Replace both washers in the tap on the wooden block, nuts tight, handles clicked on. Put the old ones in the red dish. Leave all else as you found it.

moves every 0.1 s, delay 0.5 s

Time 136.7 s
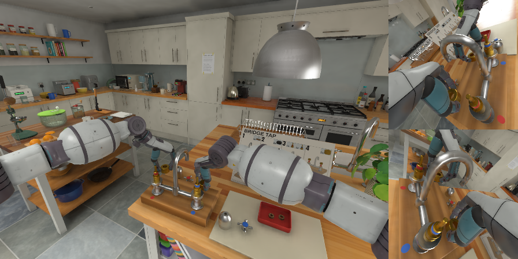C523 R508625407500600500464500593032t522532653i530584654m506585654e599573301 L463614427500600500406500465032t522469653i530416654m505416655e370564332 E523522

R498464497 L495493488500483500500
R496472490500503500500 L495497487500481500500
R492480483500507500500 L495498486500481500500
R490489477500509500500 L495500485500481500500
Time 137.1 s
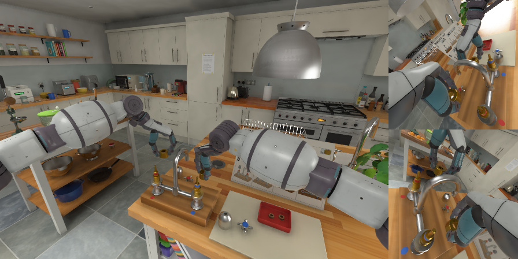C523 R508612407500600500464500593032t522532653i530584654m506585654e599567302 L462597426500600500407500463032t522468653i531416654m505416655e369560332 E523522

R488494475500509500500 L494500485500482500500
R487500474500510500500 L494501486500482500500
R487506475499510500500 L494503488500482500500
R491517482499507500500e499511500 L496506489500483500500
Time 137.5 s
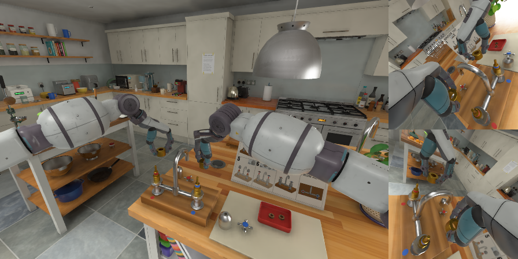C523 R507598405500600500466500594032t522532653i530584654m506585654e600559302 L460594421500600500418500442032t522468653i530416654m505416655e363557326 E523522

R495527491 L496511490500485500500e493497492
R499531497 L498524492500491500500e494500493
R500526498 L498535495e495503494
R499523499 L498539497
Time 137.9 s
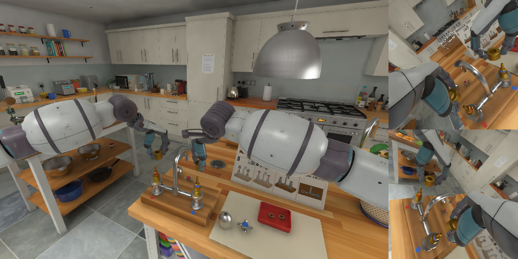C523 R502596394500600501481499598032t522532653i530583654m506585654e602557302 L457594415500600500439500421032t522468653i530416654m505416655e356556319 E523522

R499518500 L499529499
R499509500 L500516500
hold
hold
